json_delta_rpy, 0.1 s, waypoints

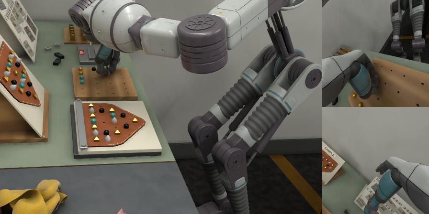R 773 -186 1200, 0 0 -100, 100 0 0, 119, tips 21 -14 152, 30 130 154, 6 130 155. L 567 -33 793, 4 3 -100, 73 68 5, 0, tips 24 -41 133, 27 -69 135, 9 -55 93. Camera 1036 1355 1357, -40 -82 -42, -91 41 8

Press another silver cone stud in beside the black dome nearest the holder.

{"right": {"position": {"x": 0.4, "y": 0.1, "z": -0.2}, "rotation": {"roll": 0.1, "pitch": 0.2, "yaw": 0.0}}, "left": {"position": {"x": 0.8, "y": 1.4, "z": 9.1}, "rotation": {"roll": 0.4, "pitch": -0.3, "yaw": 0.1}, "grip": 0.01, "thumb": {"thumb_x": 1.0, "thumb_y": -6.0, "thumb_z": -1.5}, "index": {"index_x": 1.0, "index_y": 2.9, "index_z": -1.4}, "middle": {"middle_x": 0.0, "middle_y": 0.4, "middle_z": -6.7}}}
